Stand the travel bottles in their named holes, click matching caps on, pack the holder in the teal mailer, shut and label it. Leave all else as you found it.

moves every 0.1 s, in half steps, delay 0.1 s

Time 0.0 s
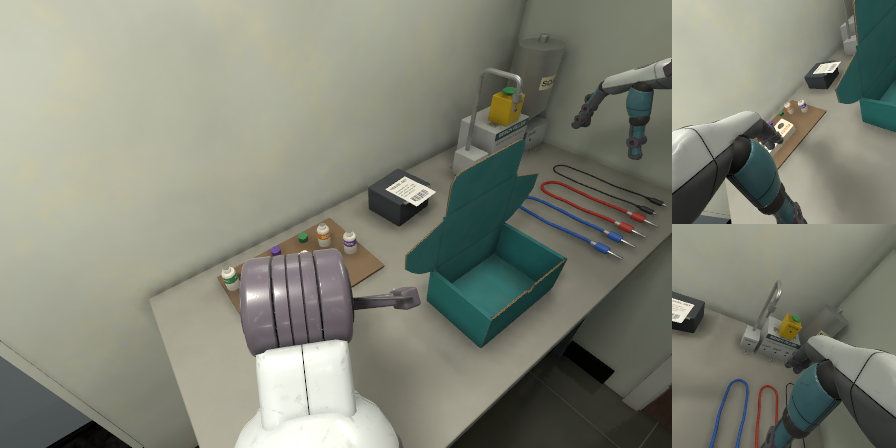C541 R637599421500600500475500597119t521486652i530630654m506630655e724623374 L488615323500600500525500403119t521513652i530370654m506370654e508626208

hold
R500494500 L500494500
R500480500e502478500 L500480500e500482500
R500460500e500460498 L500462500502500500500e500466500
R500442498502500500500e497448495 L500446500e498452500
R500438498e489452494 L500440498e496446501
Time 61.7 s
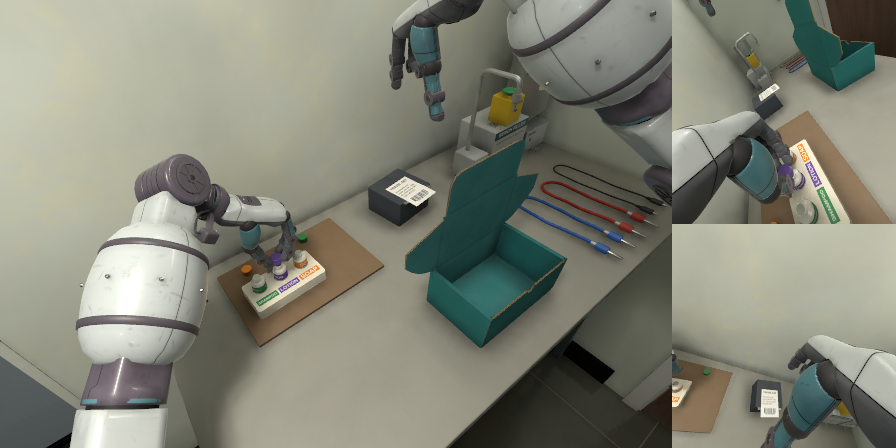C541 R531559398500600500469500595085t521486652i522630652m509554593e626577353 L461628374500600500422500438014t522459653i534425655m509424654e440608255

Lt500492498i499504499
Lt500491498
Lt501490497i499505498
hold
hold
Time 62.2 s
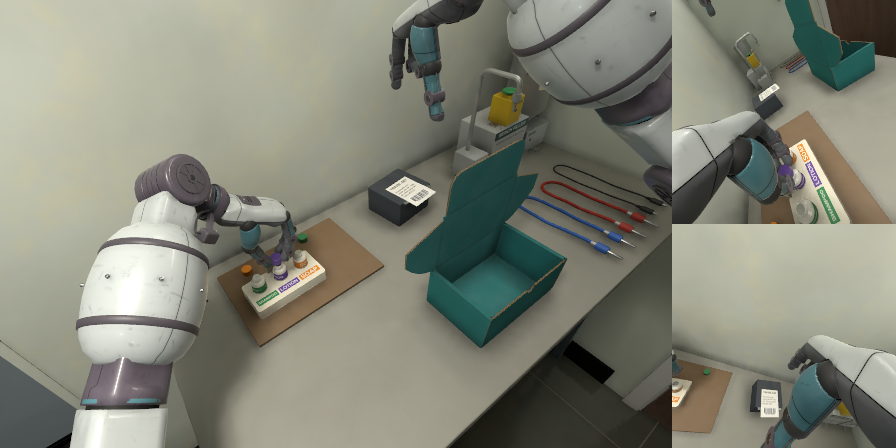C541 R531559398500600500469500595085t521486652i522630652m509554593e626577353 L461628374500600500422500438014t522460653i534425654m509425654e440608255

hold
Lt501488497i499506499
Lm500506498
hold
Lt501489497i499506498
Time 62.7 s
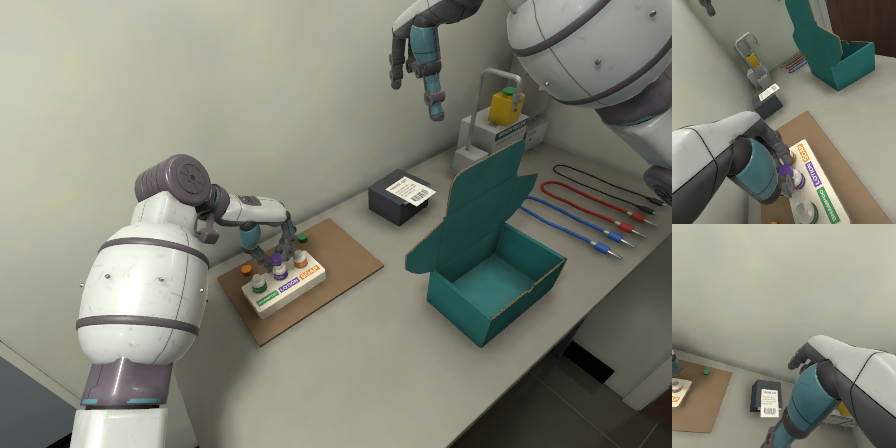C541 R531559398500600500469500595085t521486652i522630652m509554593e626577353 L461628374500600500422500438014t522459653i534425655m509424654e440608255

Lt501490497i499505498m499505498
Lt500491497
Lt500491498i499504499
hold
L500504500t501490497i499505498
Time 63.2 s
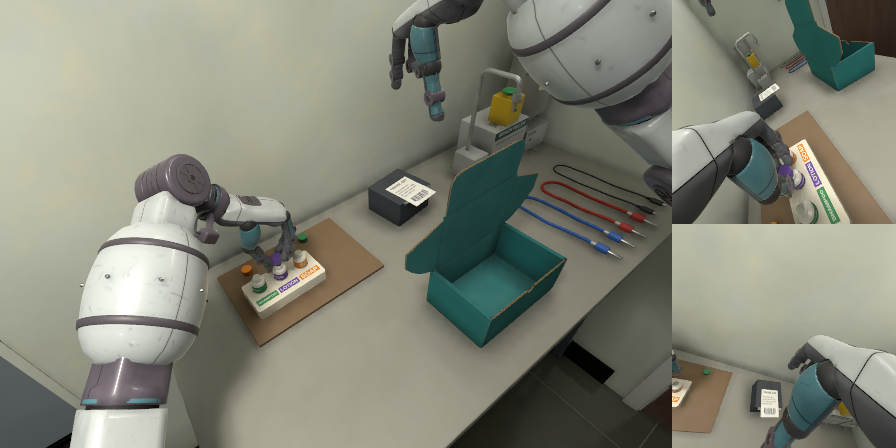C541 R531559398500600500469500595085t521486652i522630652m509554593e626577353 L461628374500600500422500438014t521460653i534425655m509424654e440608255

L500508500
L500512500t501491497
L500512500t501490497i499505499
L500512500t501489497i499506499m500506498
L502512500t501488497
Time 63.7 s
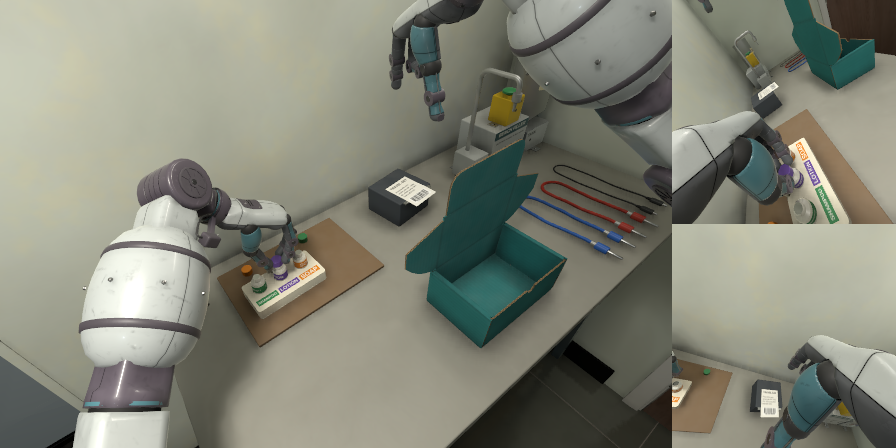C541 R531559398500600500469500595085t521486652i522630652m509554593e626577353 L461630374500600500422500438014t522459653i534424655m509424654e440609255

L502512500i499506498
Lt501489497m500505498
hold
L500500500t501491497i499505498
hold
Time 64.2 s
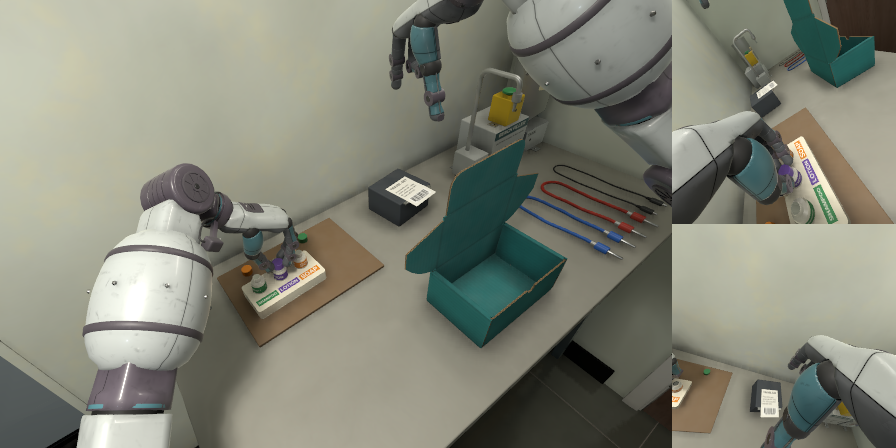C541 R531559398500600500469500595085t521486652i522630652m509554593e626577353 L461632374500600500422500438014t522459653i534425654m509425655e441610254

hold
Lt501489497
L500502500t501486496i499507498m500507497
L500508500t502478493i498510497m499510496
L500514500t502477492i498511496m499511495
L500518500
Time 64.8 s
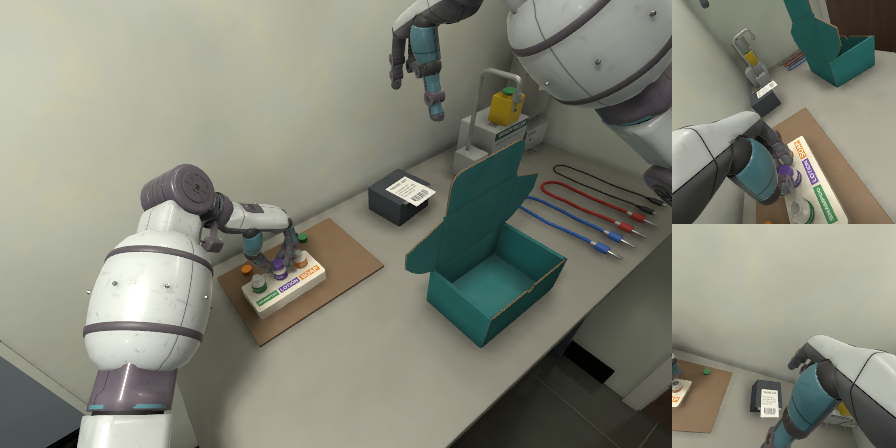C541 R531559398500600500469500595085t521486652i522630652m509554593e626577353 L461633374500600500422500438013t522459652i534425654m509425654e441610254

L500524500t502475491i498513496m499512495
L500530500t503471489i498514495m499513494
L498534500t503468487i497516494m499515493
L498532500
hold
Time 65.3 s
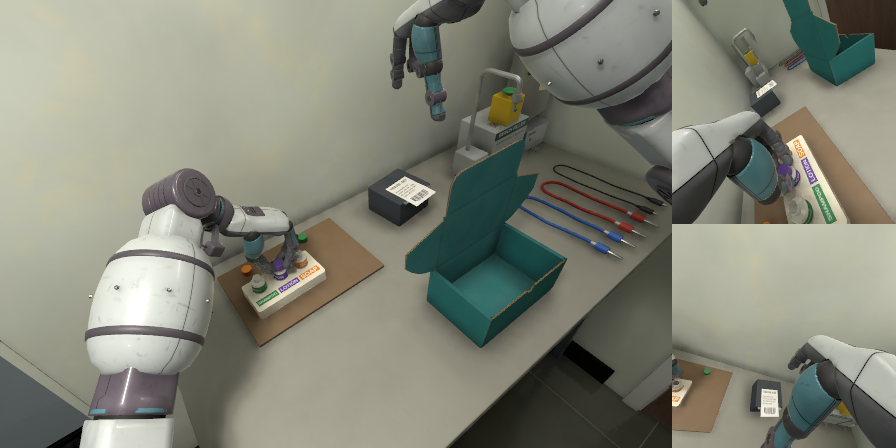C541 R531559397500600500469500595085t521486652i522630652m509554593e626577353 L461634374500600501422501438011t521458652i534426654m508426653e441611254

hold
hold
hold
hold
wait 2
L498512502
